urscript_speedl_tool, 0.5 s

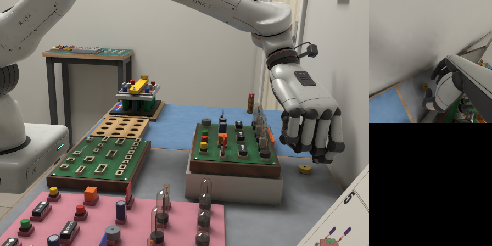R 260 304 735, -1 100 0, 43 1 -90, 19, tips 24 38 154, 24 95 157, 9 61 105, -14 57 94, -30 55 84. Base. Camera 338, 1 31 95, 100 -4 0

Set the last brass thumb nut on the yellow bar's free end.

speedl(in_tool([0.002, 0.000, 0.019, 0.00, 0.00, 0.00]), a=5)
rq_move(220)
set_thumb([0.000, 0.000, 0.000])
set_index([0.000, 0.000, 0.000])
set_middle([0.000, 0.000, 0.000])
set_ring([0.000, 0.000, 0.000])
set_little([0.000, 0.000, 0.000])
set_base([0.000, 0.000, 0.000])
